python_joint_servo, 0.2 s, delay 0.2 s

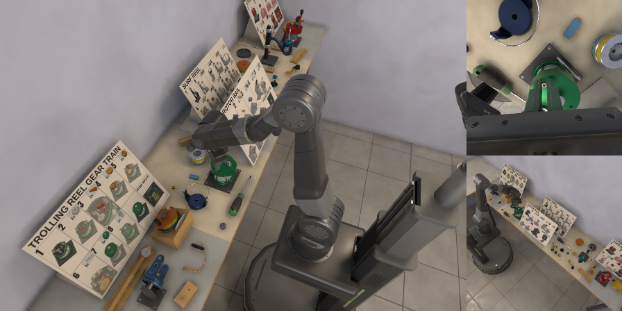R joints 4 27 97 0 56 128, 473 -95 915, -1 0 -100, 74 -67 -1, 8. Torso joints 394. Base. Camera 150 523 1822, 24 -59 -77, -92 -38 0
arm.servo_j([0.072, 0.463, 1.698, 0.002, 0.985, 2.230])
arm.gripper.move(0.008)
torso.move(0.394)
base.move(0.000, 0.000, 0.000)

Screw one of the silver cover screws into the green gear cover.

arm.servo_j([0.072, 0.461, 1.696, 0.004, 0.988, 2.227])
arm.gripper.move(0.023)
